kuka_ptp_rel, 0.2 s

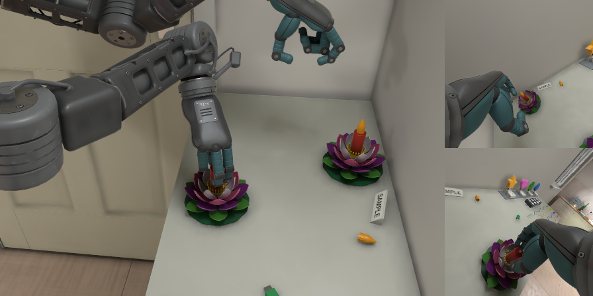R joints 84 -5 -95 65 61 -110 134, 560 35 87, 0 0 -100, 39 -92 0, 36, tips 14 21 124, 24 72 125, 6 73 125, -10 40 66. L joints 64 13 -30 76 26 -94 27, 703 146 245, 0 -6 -100, -100 -1 0, 25, tips 16 -19 107, 16 -75 107, 6 -43 74, -10 -40 66. Torso joints 286. Base. Camera 639 -572 647, -9 76 -64, 99 11 0

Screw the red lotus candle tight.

R: PTP_REL {A1 1.84, A2 5.73, A3 -2.20, A4 10.84, A5 -3.58, A6 7.12, A7 -10.66}
R: GRIP(30.5)
R: SET_thumb({thumb_x 0.8, thumb_y 6.9, thumb_z -1.5})
R: SET_index({index_x 0.0, index_y -1.5, index_z 0.0})
R: SET_middle({middle_x 0.0, middle_y -2.3, middle_z -0.5})
L: PTP_REL {A1 0.02, A2 -0.12, A3 -0.03, A4 -0.01, A5 -0.03, A6 -0.02, A7 0.12}
L: GRIP(25.0)
